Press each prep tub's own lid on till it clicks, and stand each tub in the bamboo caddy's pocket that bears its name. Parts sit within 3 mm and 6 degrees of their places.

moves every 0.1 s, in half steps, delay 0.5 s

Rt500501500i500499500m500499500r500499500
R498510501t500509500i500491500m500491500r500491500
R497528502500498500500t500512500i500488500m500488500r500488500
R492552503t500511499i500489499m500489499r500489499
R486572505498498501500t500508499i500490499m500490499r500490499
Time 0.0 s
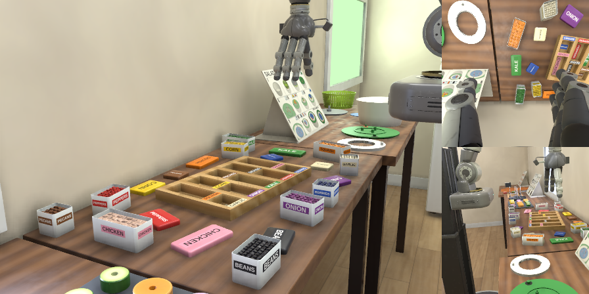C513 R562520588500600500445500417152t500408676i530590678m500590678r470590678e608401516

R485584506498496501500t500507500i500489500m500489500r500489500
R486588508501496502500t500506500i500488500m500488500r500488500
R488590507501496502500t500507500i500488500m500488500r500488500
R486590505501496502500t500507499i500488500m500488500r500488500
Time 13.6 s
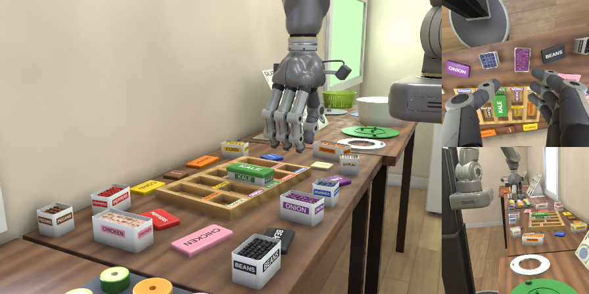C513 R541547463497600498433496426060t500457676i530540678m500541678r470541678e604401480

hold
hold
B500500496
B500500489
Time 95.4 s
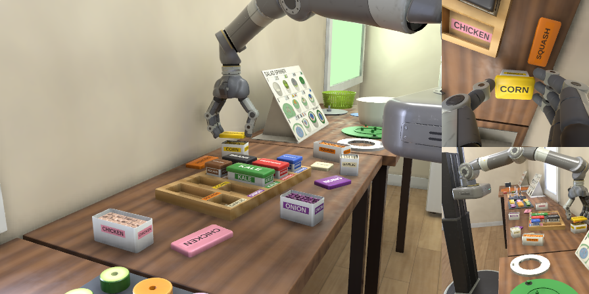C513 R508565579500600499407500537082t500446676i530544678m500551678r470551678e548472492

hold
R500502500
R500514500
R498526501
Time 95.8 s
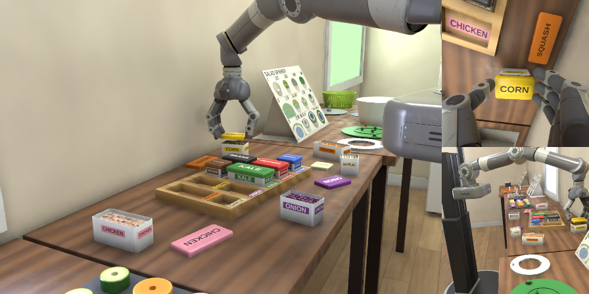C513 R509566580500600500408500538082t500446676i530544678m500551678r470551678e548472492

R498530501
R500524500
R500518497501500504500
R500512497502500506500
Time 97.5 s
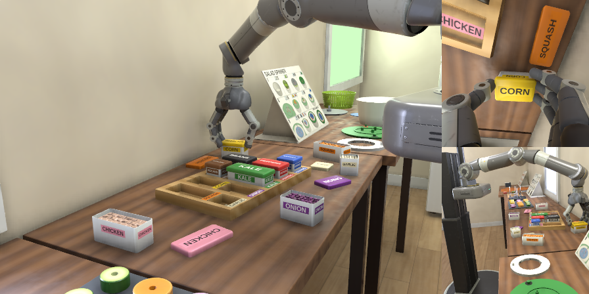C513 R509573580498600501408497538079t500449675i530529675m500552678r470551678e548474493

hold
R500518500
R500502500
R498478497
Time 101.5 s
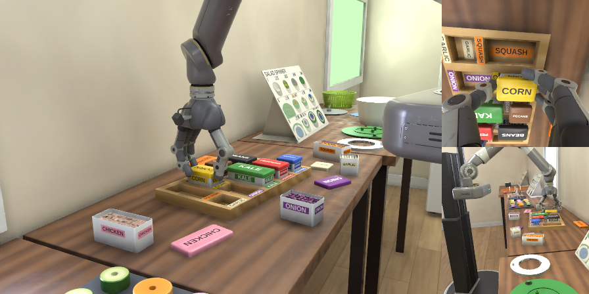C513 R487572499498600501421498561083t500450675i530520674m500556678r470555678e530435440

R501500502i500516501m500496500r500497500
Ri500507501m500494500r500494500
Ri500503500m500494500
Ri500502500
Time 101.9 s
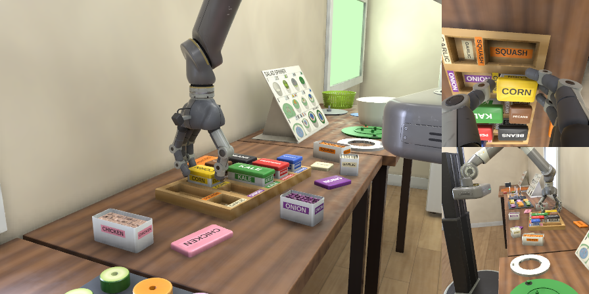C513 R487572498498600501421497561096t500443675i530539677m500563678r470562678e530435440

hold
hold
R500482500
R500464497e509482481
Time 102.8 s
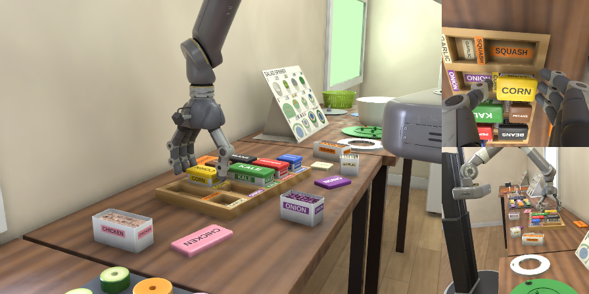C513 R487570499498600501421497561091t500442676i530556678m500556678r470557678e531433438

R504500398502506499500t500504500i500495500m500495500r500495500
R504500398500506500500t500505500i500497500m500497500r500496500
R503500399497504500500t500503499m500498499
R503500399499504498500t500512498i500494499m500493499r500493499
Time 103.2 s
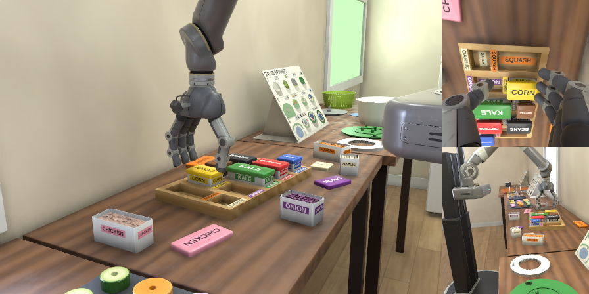C513 R488564485497600501422497563080t500447676i530549678m500550678r470550678e535426427

R504502398499506498500t500503500i500498500m500498500r500498500
R504506398t500500501i500501500m500501500r500501500e513496441
R503512406499504498500
R501520427t500498500i500502500m500502500
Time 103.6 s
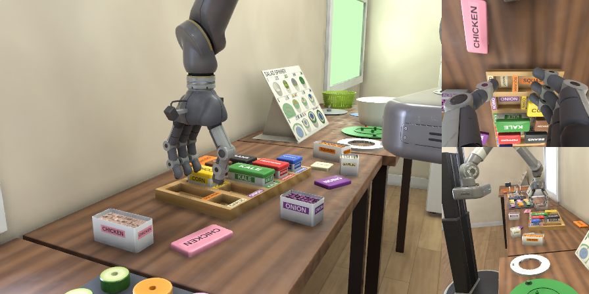C513 R488564462498600502425497566065t500454676i530542678m500542678r470543678e539421414

R502522452500502500500
R502514479
R501504494
R500500500
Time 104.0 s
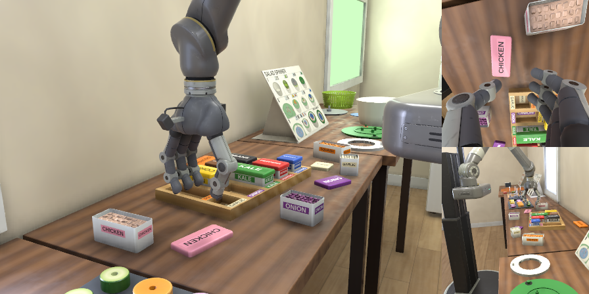C513 R489565439498600502427498568058t500458676i530540678m500540678r470540678e542420400

hold
R500504500
R501520502
R500540503
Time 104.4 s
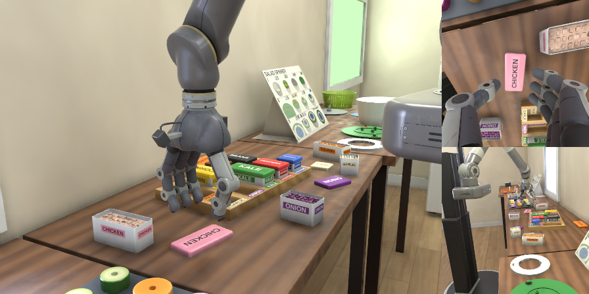C513 R490568430499600502428498569061t500457676i530541678m500541678r470541678e542421397

R498554501
R500558500
R501546502
R501530502t500504500i500496500m500496500r500496500
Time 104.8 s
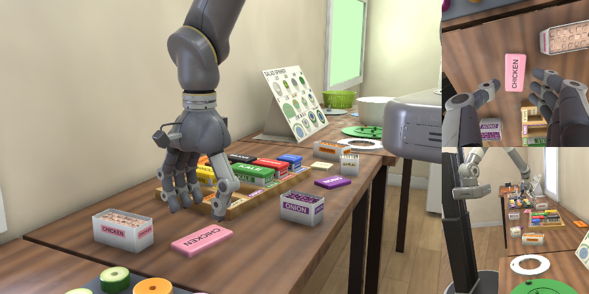C513 R490569430499600502428498569061t500457676i530541678m500541678r470541678e541421397

R500514500t500512500i500488500m500488500r500488500
R500512500i500488500r500488500
Rt500512500i500489500m500489500r500488500
Rt500502500i500501500m500501500r500501500
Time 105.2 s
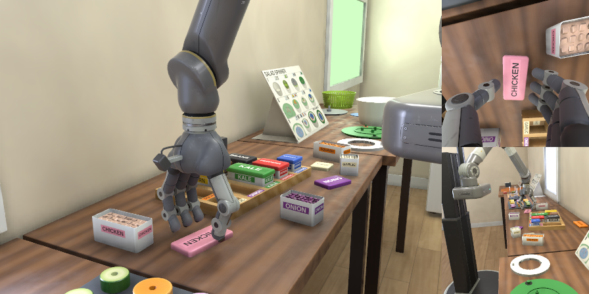C513 R490581430499600502428498569061t500457676i530541678m500541678r470541678e533429400

Rt500505499i500501499m500501499r500500499
Rm500501499
R500510500
R498494501t500506499i500499500m500498500
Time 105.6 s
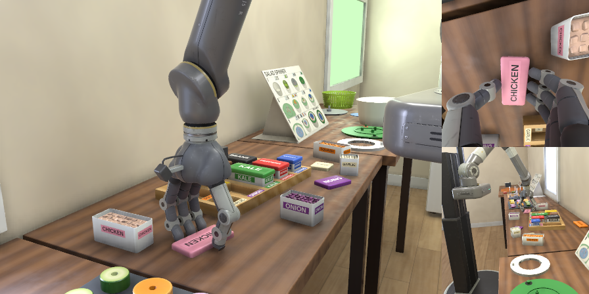C513 R490583430500600501428499569051t500459676i530534678m500534678r470535678e532429401

R498474501502498503500
R496442501501494502500i500498500r500498500
R493418500500488500500t500504500
R484424499500478500500e541462492
R477442499500470500500e526476498
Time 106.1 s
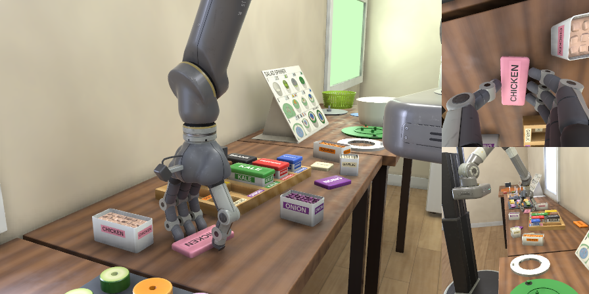C513 R490583430500600501428499569052t500459676i530535678m500535678r470535678e533429401

R473466500500464500500
R472484503500464500500
R474496502500464497500
R474498502500464497500
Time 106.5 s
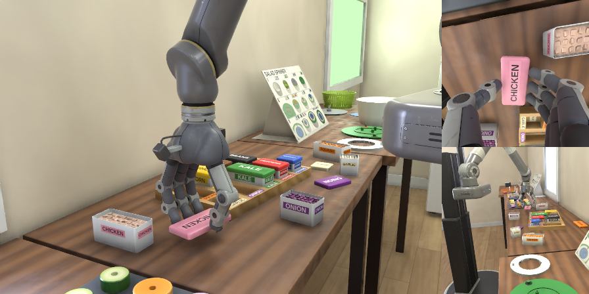C513 R488569431498600501423498564052t500460676i530535678m500535678r470535678e541421399

R473500500500464500500
R474500502498466501500
R476500501498466501500
R474500502500464500500
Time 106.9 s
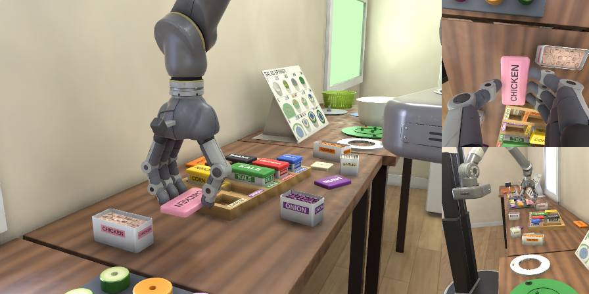C513 R482563431498600500409498541052t500460676i530535678m500535678r470535678e542420402

R474500502500464500500
R473500500500464500500
R474500502500464500500
R474500502500466500500
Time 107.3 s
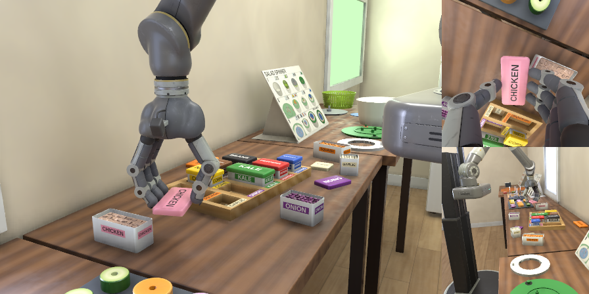C513 R476563431499600500401499515052t500460676i530535678m500535678r470535678e539421406

R474500502500466500500e489512508
R474498502500464500500e489512508
R474500499500464500500
R474500502500464500500
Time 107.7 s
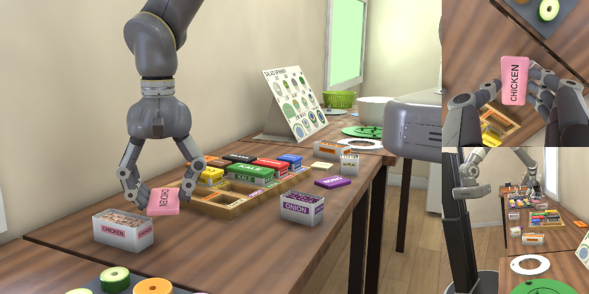C513 R470563431499600500401499486052t500460676i530535678m500535678r470535678e536424409

R474500502500464500500
R474500502500466503500
R474500499498466501500
R474500502500464500500
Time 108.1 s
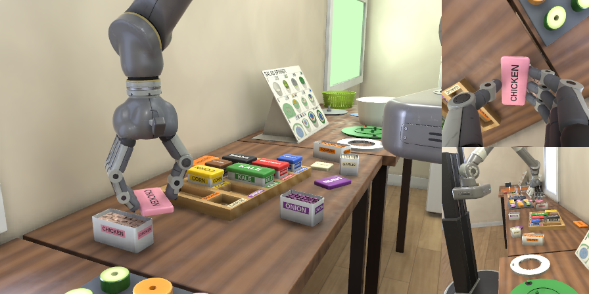C513 R465563431500600500407500463052t500460676i530535678m500535678r470535678e534426411

R473502500501464502500
R476506501500466500500
R481512501500474500500
R486516501500482500500
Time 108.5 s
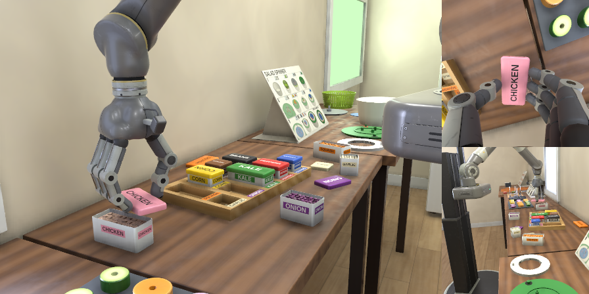C513 R459563431500600500421499438052t500460676i530535678m500535678r470535678e532428414

R493512500501490502500
hold
R502498499500500500500
hold
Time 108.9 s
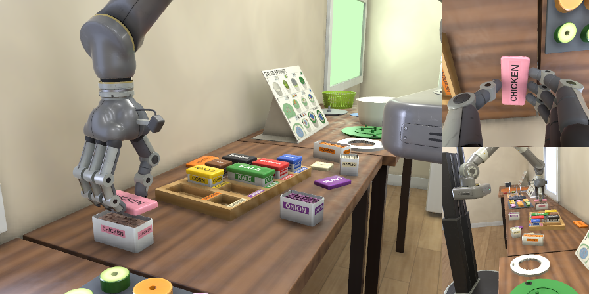C513 R454564431500600500441500419052t500460676i530535678m500535678r470535678e529432418

hold
R500516500
R498528501
R498530501
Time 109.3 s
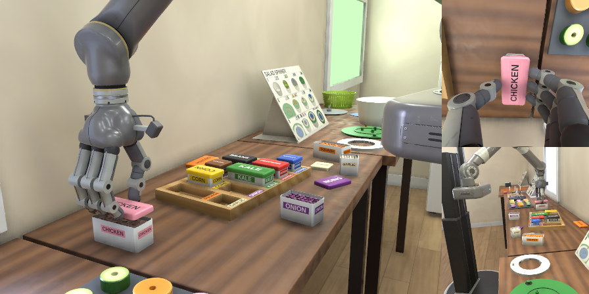C513 R452566432500600500449500414052t500460676i530535678m500535678r470535678e527434419

R498526501
R501518502495500504500
R501514502490500507500
hold
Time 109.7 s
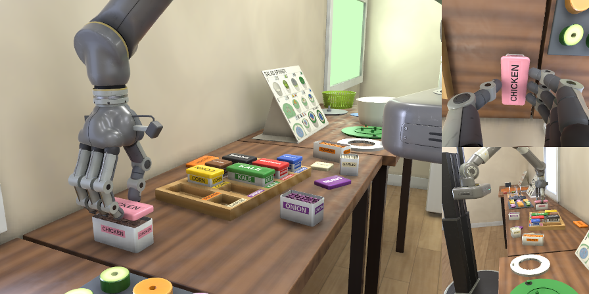C513 R452568431500600500448500414052t500460676i530535678m500535678r470535678e526436419

R501506502
hold
hold
Rt500515496i500493498m500493498r500493498
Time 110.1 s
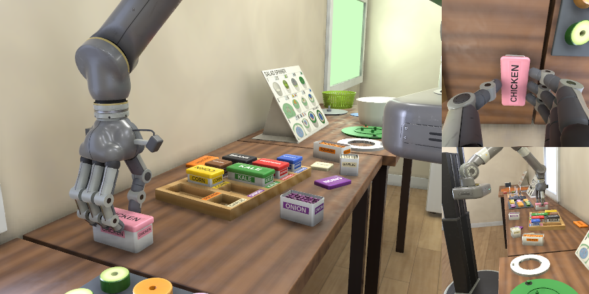C513 R451572432499600499448498414052t500459676i530535678m500535678r470535678e525438420

R501504502t500529491i500485496m500485496r500485496
Rt500542483i500477494m500477494r500477494
Rt500542483m500477494r500477494
R501512502t500542483i500476493m500476493r500476493e494508495
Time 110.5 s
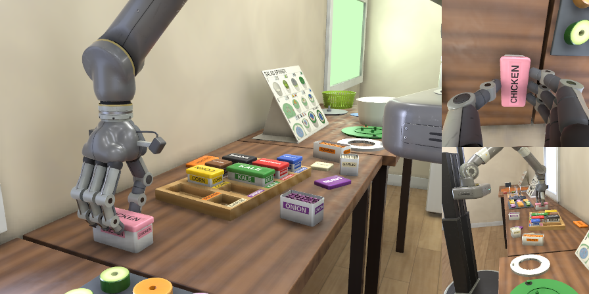C513 R451573432497600496448495414052t500459676i530535678m500535678r470535678e525437423

R500528500e489516495
R500534500e487520499
R500532500i500477494m500477494r500477494e488518501
Re490516500
hold
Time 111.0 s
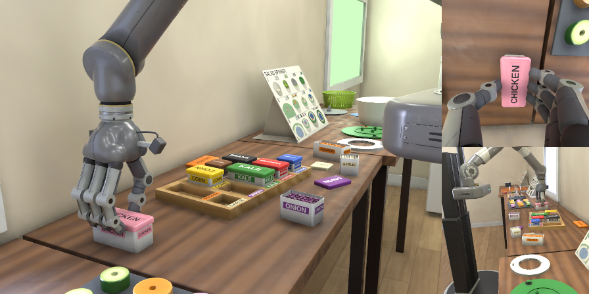C513 R451574432497600496449495414049t500462675i530534678m500534678r470534678e525437423

hold
R502518499
R502502499
R502478503
R507452510
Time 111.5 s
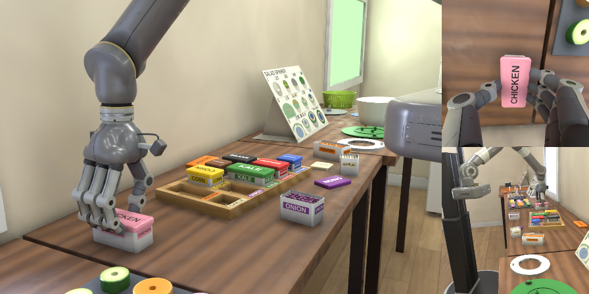C513 R451574432496600496449494414049t500462675i530534677m500534677r470534677e524438422

R519426529500502500500
R534418550
R544432567500502500500
R554452580500502500500
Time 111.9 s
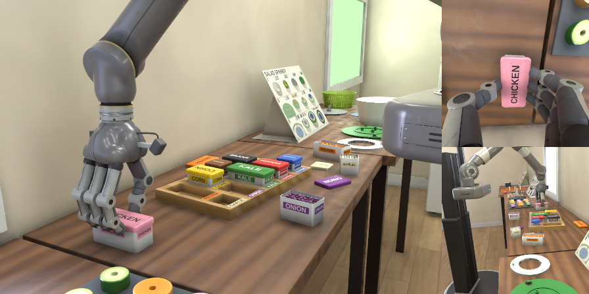C513 R451574432497600496448495414049t500462675i530534678m500534678r470534678e525438422

R558472586499504498500e535472531
R560486588
R560496588
R561498589500504500500
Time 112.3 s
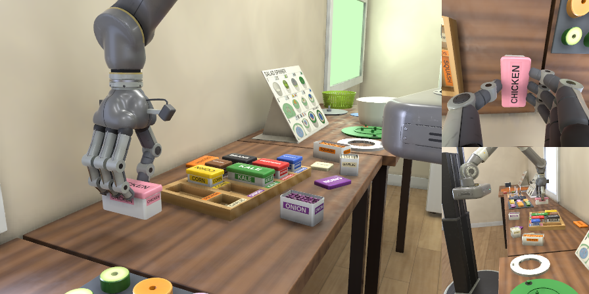C513 R458557442496600496447495415049t500462675i530534678m500534678r470534678e535426426

R560498592
R562500591500504497500
R561500589500504497500
R561498589502504499500
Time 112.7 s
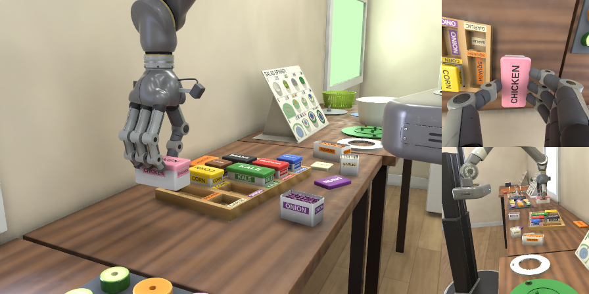C513 R471553461497600495446494416049t500462675i530534678m500534678r470534678e543420434

R561498589e519498536
R562498591500504500500e517502537
R559500591e520506540
R559500591502504499500e520508540
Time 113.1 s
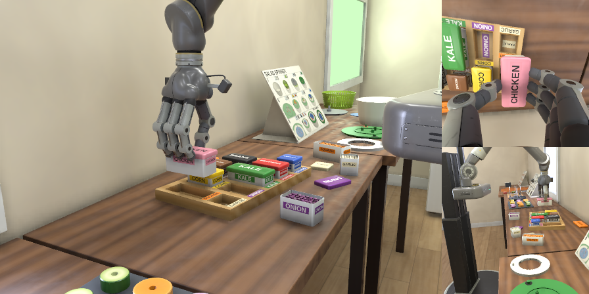C513 R485553482497600495443494418049t500462675i530534678m500534678r470534678e548419444

R561498589e520510540
R561498589500502500500e519512543
R561500589500504500500
R559500591
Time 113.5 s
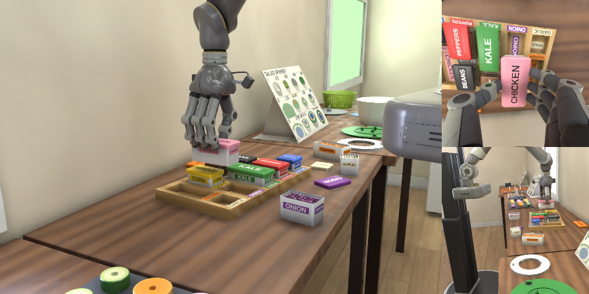C513 R498553502497600495441494419049t500462675i530534678m500534678r470534678e553419453

R560506588502502499500
R557510585502504499500
R546518566
R530522545501502502500
